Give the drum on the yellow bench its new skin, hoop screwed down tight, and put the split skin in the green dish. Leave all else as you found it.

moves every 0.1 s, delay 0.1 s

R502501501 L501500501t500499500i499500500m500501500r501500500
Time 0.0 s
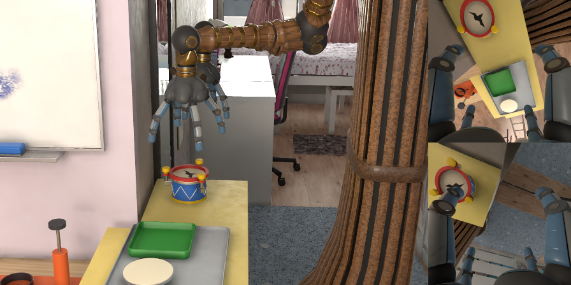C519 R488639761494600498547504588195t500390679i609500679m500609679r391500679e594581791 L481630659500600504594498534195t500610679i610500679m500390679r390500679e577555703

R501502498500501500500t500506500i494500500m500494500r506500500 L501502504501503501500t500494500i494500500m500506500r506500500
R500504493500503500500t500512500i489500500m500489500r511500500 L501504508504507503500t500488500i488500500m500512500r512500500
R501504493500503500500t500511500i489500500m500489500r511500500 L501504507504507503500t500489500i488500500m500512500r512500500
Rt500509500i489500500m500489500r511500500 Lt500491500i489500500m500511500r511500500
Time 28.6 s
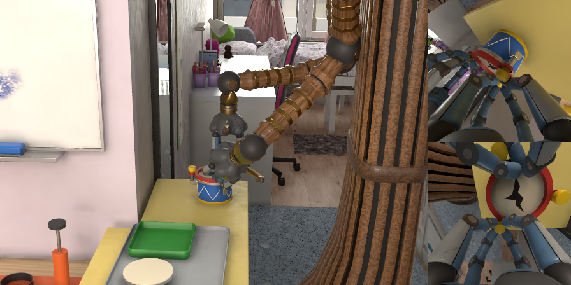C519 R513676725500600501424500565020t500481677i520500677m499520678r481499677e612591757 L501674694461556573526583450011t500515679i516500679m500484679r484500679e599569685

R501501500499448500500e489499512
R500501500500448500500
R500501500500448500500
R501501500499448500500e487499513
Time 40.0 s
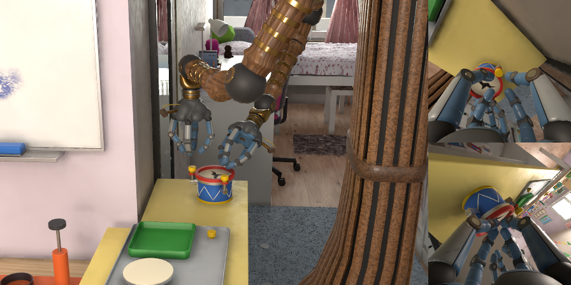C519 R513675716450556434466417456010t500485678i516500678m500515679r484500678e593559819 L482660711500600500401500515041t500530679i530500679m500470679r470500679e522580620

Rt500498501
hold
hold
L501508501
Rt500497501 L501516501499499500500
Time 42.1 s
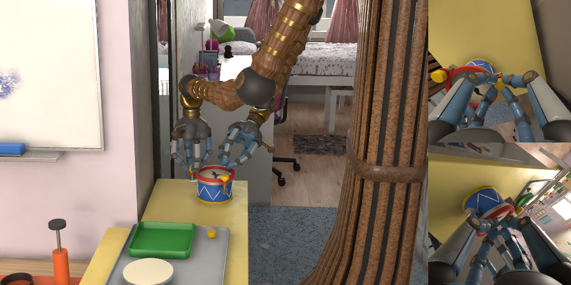C519 R513675716450556434466417456011t500485679i516500678m500515679r484500678e593559819 L482676711501600500413501451020t500521677i520501676m501481676r481499676e532585626

L500501501500448501500
L500501502500449501500
L501500502499450500500
L501500501499450500500
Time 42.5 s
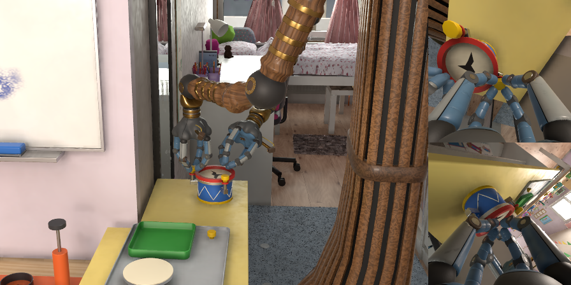C519 R513675716450556434466417456011t500485678i516500678m500515679r484500678e593559819 L482676711501600500473500404020t500521677i520501676m501481676r481499676e537587629

L501501501500450500500
Rt500495502 L501501502500451500500
Rt500494502 L501501501500451500500t500486492i481498489m498518490r517503490e513505495
Rt500494503 L501501501500450500500
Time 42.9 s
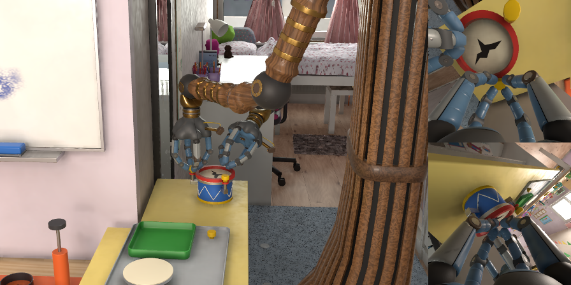C519 R513675716450556434466417456011t500484678i516500678m500515679r484500678e593559819 L482676711501600500547500412020t500521677i520501676m501481676r481499676e541588630

L501501502500450500500
L501501502500451500500
L501501502500452500500
L501500501500452500500
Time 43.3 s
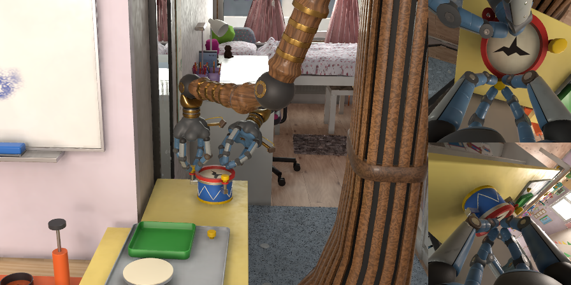C519 R513675716450556434466417456012t500484679i516500678m500515679r484500678e593559819 L482676711500600501595500468020t500520677i520500676m500481676r481500676e543589632

L501500501500452500500
L501501502500453500500
L501501502500453500500
L501500501500453500500
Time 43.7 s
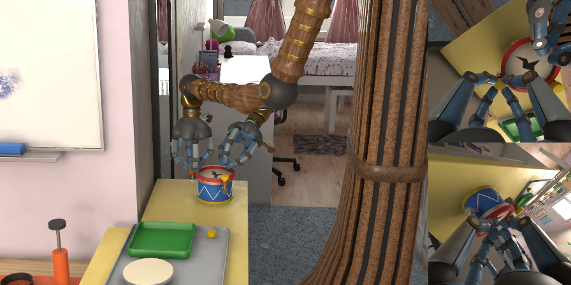C519 R513675716450556434466417456012t500484679i516500678m500515679r484500678e593559819 L482676711500600501592500539020t500520677i520500676m500481676r481500676e546589634

L501500501500453500500
L501501502500452500500
L501501502500452500500
L501500501500453500500
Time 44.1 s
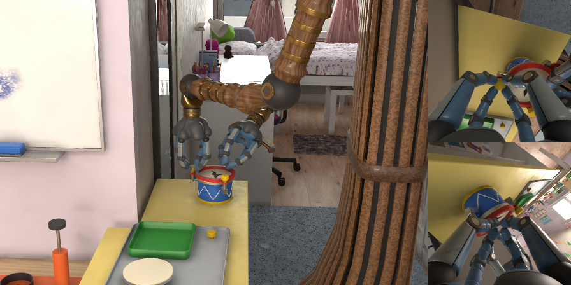C519 R513675716450556434466417456012t500484679i516500678m500515679r484500678e593559819 L482676711500600500542500591020t500520677i520500676m500481676r481500676e547589635

L501500501500453500500
L501501502500464500500t500492496i490500495m499509495r509501495
Lt500499500i500500501m500501500r501500500
L501501501500509500500t500501500i501500500m500499500r499500500
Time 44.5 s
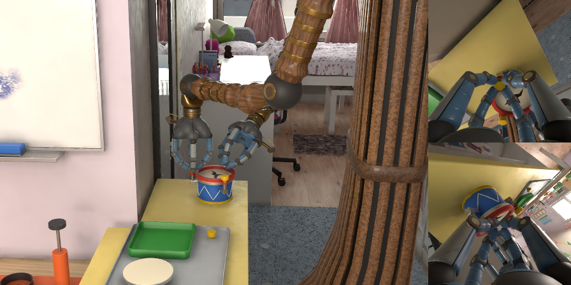C519 R513675716450556434466417456012t500484679i516500678m500515679r484500678e593559819 L482676711500600500485500599020t500521677i520500676m500481676r480500676e548589636

L501501501500532500500t500501500i501500500m500499500r499500500
L501502501500544500500t500502499i502500499m500498499r498500499e501503489
L501502502500547500500t500502499i502501499m500497499r497500499
L500501502500547500500t500503499i502501499
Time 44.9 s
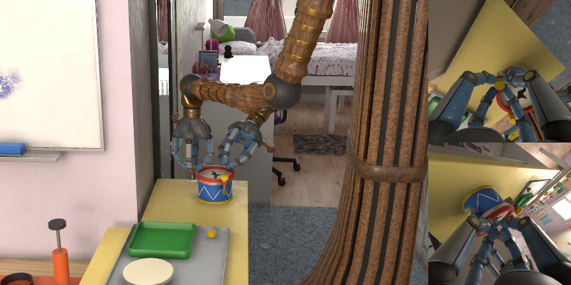C519 R513675716450556434466417456012t500484679i516500678m500515679r484500678e593559819 L482676711500600500533500594025t500523677i523499677m500479676r478500676e547589634

Rt500494503 L500500502500547500500t500502500r499500500
L501501501500547500500i502500501m500497501r498500501
L501501501500547500500t500502502i503500502m500496502r496500502
L500501501500547500500t500503502i504500503m500495503r495500503
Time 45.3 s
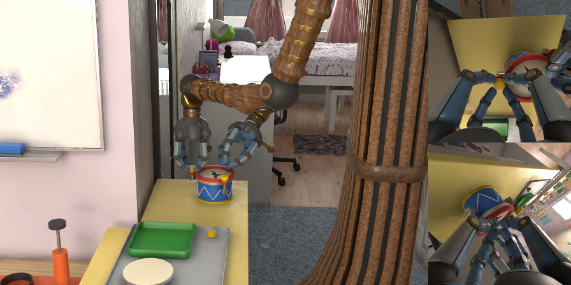C519 R513675716450556434466417456012t500484679i516500678m500515679r484500678e593559819 L482676711500600501587500549030t500526677i525500676m500476676r476500676e546589633

L500501501500548500500t500503502i504500502
L500501502500549500500m500497501
L501501502500549500500r498500500
L501501501499549500500t500501500r499500500e499501489
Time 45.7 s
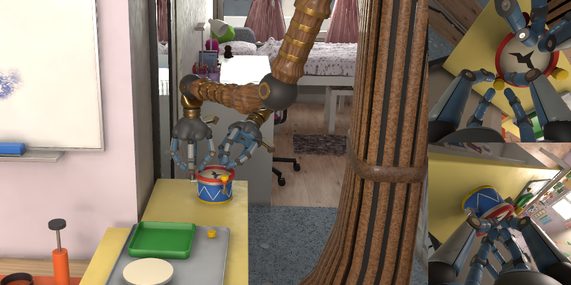C519 R513675716450556434466417456012t500484679i516500678m500515679r484500678e593559819 L482676711500600501597500477038t500529679i529500679m500471679r472500678e544589632

L501501501499549500500
L500501501500549500500
L501501502500549500500
L500501502500549500500
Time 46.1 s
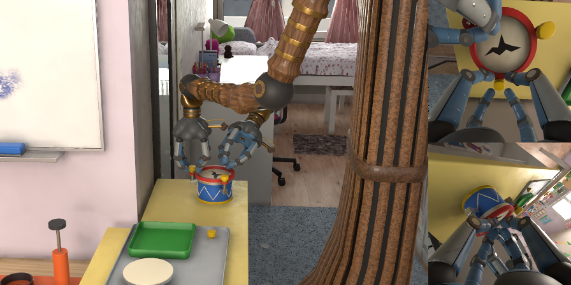C519 R513675716450556434466417456012t500484679i516500678m500515679r484500678e593559819 L482676711500600501556500417039t500530679i529500679m500471679r471500678e541588630

L501501502500549500500
L501501501499549500500e497500487
L500501501499549500500
L500501501500550499500
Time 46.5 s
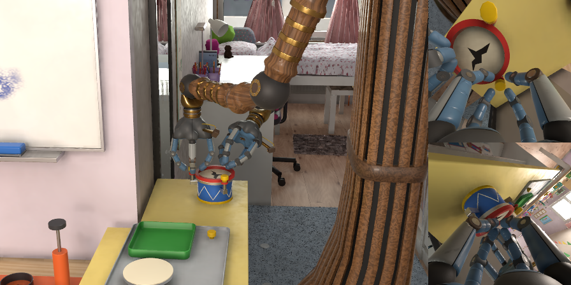C519 R513674716450556434466417456012t500484679i516500678m500515679r484500678e593559819 L482676711500600500483500401039t500530679i529500679m500471679r471500678e536587628

L501501502500551499500
L500501502500551500500
L501501502500551500500
L500501501500552500500t500497500i497500500m500503500r502500500
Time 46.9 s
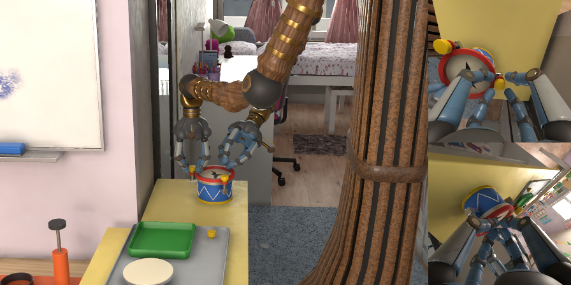C519 R513675716450556434466417456012t500484679i516500678m500515679r484500678e593559819 L482676711500600500419500442039t500530679i529500679m500471679r471500678e531585626

L501501501500553500500t500491500i491500500m500508500r508500500e488496482
L500501501500548500500t500498499i497500499m500502499r502500499
L500502501500529500500t500492496i488500494m500512495r511500495
L501502501t500496500i496500500m500504500r503500500
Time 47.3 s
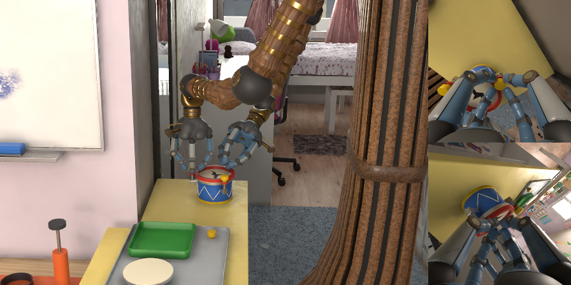C519 R513675716450556434466417456012t500484679i516500678m500515679r484500678e593559819 L482676711499600500401499511029t500524678i524500678m500475678r475500678e525582623

Lt500498502i498500502m500502502r501500502
Lt500501500i500499500m500499500r499500500
L501502501499494499500t500494495i489500492m500511493r511500493
L500502501500474499500t500488491i481500487m500518488r518500488
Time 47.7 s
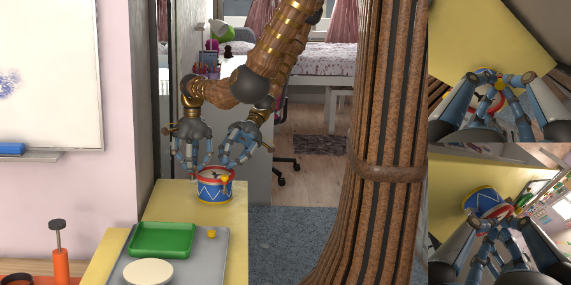C519 R513675716450556434466417456012t500484679i516500678m500515679r484500678e593559819 L482676711500600500401500513024t500522678i521500678m500479678r478500678e525582623

L500501502500455500500t500491495i486500492m500512493r512500493
L500500502500448501500t500492495i486500492m500512493r512500494
L500500501499447501500t500489494i483500490m500516491r515501492
L500500501499448500500t500488493i480500488m500518489r518501490
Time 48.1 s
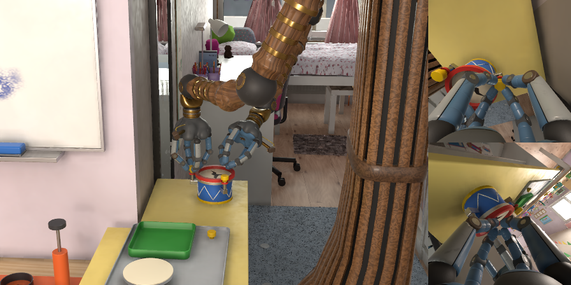C519 R513675716450556434466417456012t500484679i516500678m500515679r484500678e593559819 L482676711500600500414500449020t500521676i519500676m500481676r480500676e532585626

L500501501500448500500
L500501501500449500500i480499488
L500500501500450500500r517501491
L500500502499450501500m499517490
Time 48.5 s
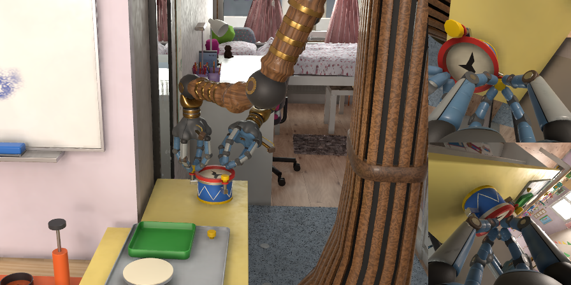C519 R513675716450556434466417456012t500484679i516500678m500515679r484500678e593559819 L482676711501600500475501403020t500520676i519500676m500481676r480500676e538587629

L500500502499450501500
Rt500495502 L500500501500451500500
L501501501500451500500
L501501501500451500500e512505495
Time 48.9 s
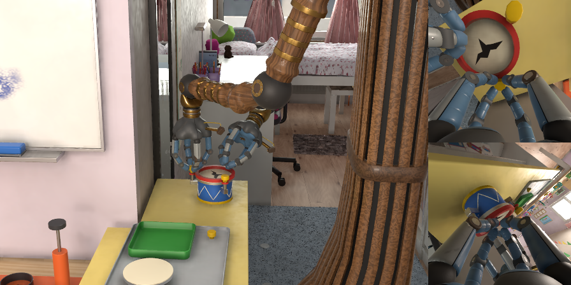C519 R513675716450556434466417456011t500484679i516500678m500515679r484500678e593559819 L482676711501600500549500413020t500521676i519500676m500481676r480500676e542588631

L501500502500450500500t500487492i479499487r516501491
L501500502500450500500
L501501502500452500500
L501501501500453500500
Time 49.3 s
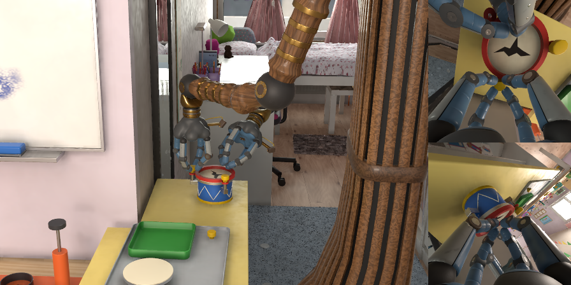C519 R513675716450556434466417456011t500484679i516500678m500515679r484500678e593559819 L482676711500600500595500470020t500520676i519500676m500481676r480500676e544589632

L501501501500453500500
L501500502500452500500
L501500501500452500500
L501501501500453500500
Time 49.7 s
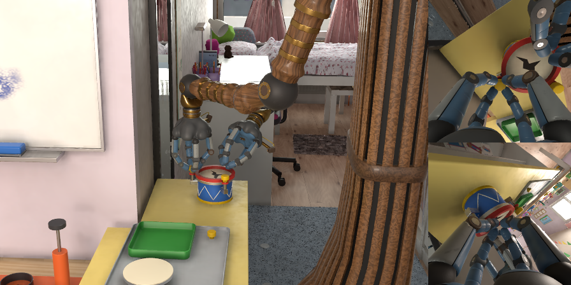C519 R513675716450556434466417456011t500485679i516500678m500515679r484500678e593559819 L482676711500600500591500541020t500520676i519500676m500481676r480500676e546589634

L501501502500453500500
L501500502500453500500
L501500502500453500500
L501501501500452501500i479500486m500516491r515502492
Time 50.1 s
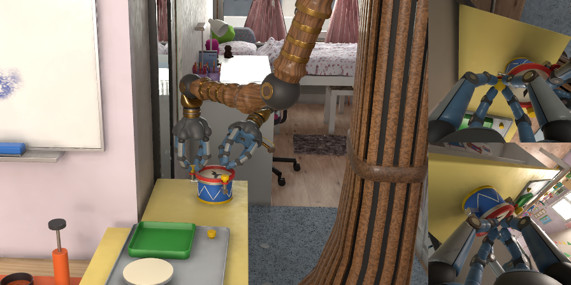C519 R513675716450556434466417456011t500485679i516500678m500515679r484500678e593559819 L482676711500600500541500591020t500520676i519500676m500481676r480500676e547589635

L501501501500452501500i479500487
L501501502500466500500t500494497i490500495m500508497r507501497
L501501502500488500500t500501500i500500501m500500501r500499500
Rt500495503 L501501502500512500500i501500500m500499500r499500500
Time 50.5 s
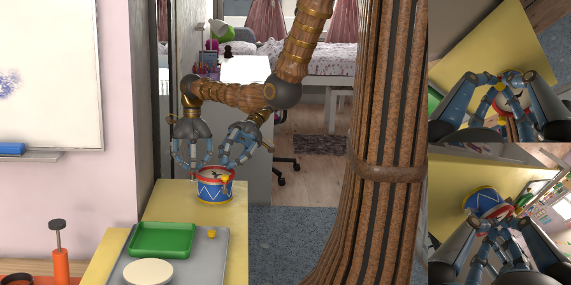C519 R513675716450556434466417456011t500484679i516500678m500515679r484500678e593559819 L482676711500600500484500599021t500521676i519500676m500481676r479500676e548589636

L501501501500533500500t500501499i501500499m500499499r499500499
L501502501500545500500t500502500i502500499m500498499r498500500e502502488
L501502501500548500500t500502500
L500501502500547500500m500498500r498500500
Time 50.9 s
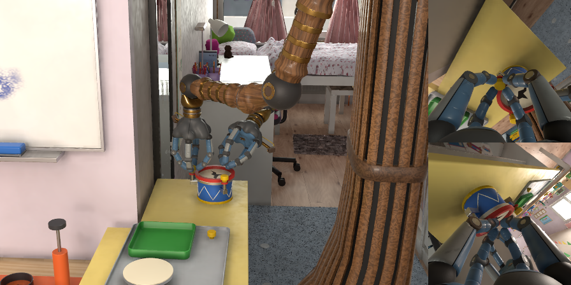C519 R513675716450556434466417456011t500485679i516500678m500515679r484500678e593559819 L482676711499600500535500594025t500523676i522499676m500479676r477500676e547589634

L500501502500547500500i501501500
L501501502500547500500
Rt500494502 L501501501500547500500t500502501i503500501m500497501r497500501
L500500501500547500500t500503502i504500502m500496502r497500502
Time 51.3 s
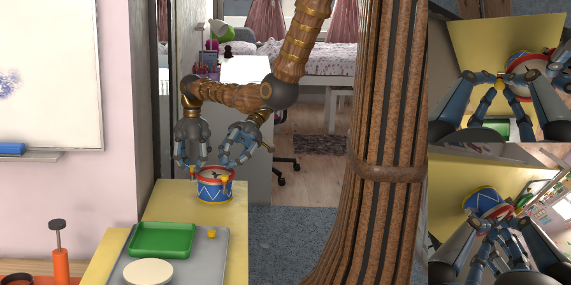C519 R513675716450556434466417456011t500485679i516500678m500515679r484500678e593559819 L482676711499600500588500547028t500524676i523500676m500477676r476500676e546589633

L500501501500547500500t500504502i505500502m500495502r496500502
L500501501500548500500m500496502r497500502
L501501502499549500500t500502501i503500501m500497501r497500501
L501501502499549500500e498501489
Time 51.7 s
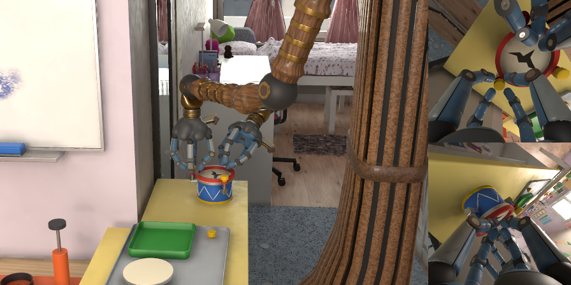C519 R513675716450556434466417456012t500484679i516500678m500515679r484500678e593559819 L482676711500600501597501476037t500528678i528500678m500472678r472500678e544589632

L501501501500549499500t500501500
L500501501500550499500t500501500
L501501502500550500500
L501501501500549500500
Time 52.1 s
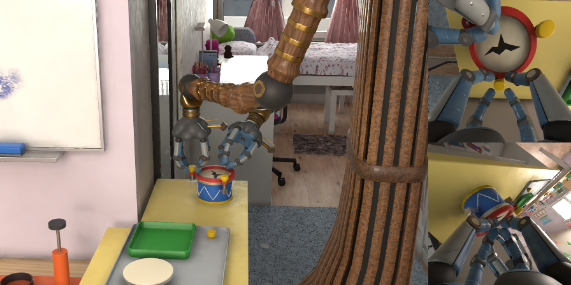C519 R513675716450556434466417456012t500484679i516500678m500515679r484500678e593559819 L482676711500600501554500416039t500529679i529500679m500471679r471500679e540588630

L501501502500549500500
L500501502499549500500
L500501501499549500500e496500487
L501501501500549500500
